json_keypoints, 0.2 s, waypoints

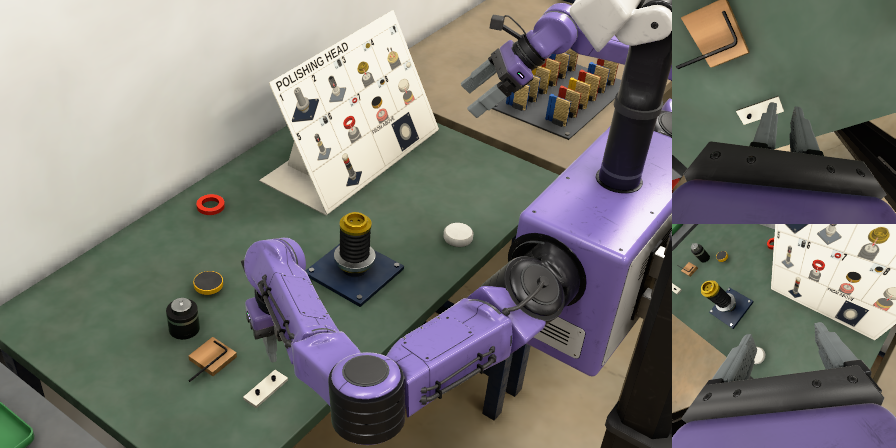R 452 -260 257, 54 46 -71, 64 -77 0, 82. L 428 358 64, 5 -7 -100, -51 -86 4, 22. Base. Camera -302 1155 1215, 47 -61 -63, -79 -62 1
{"right": {"points": [386.9, -315.0, 341.6, 418.6, -221.1, 256.8, 484.4, -299.4, 256.3]}, "left": {"points": [421.9, 367.0, 183.7, 417.1, 340.0, 65.0, 438.3, 376.0, 63.3]}, "base": [0.0, 0.0, 0.000]}

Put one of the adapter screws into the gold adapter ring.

{"right": {"points": [386.9, -315.2, 341.5, 418.6, -221.2, 256.7, 484.4, -299.6, 256.2]}, "left": {"points": [421.7, 382.7, 171.5, 412.8, 363.8, 51.5, 431.4, 401.3, 51.5]}, "base": [0.2, 0.0, 0.000]}
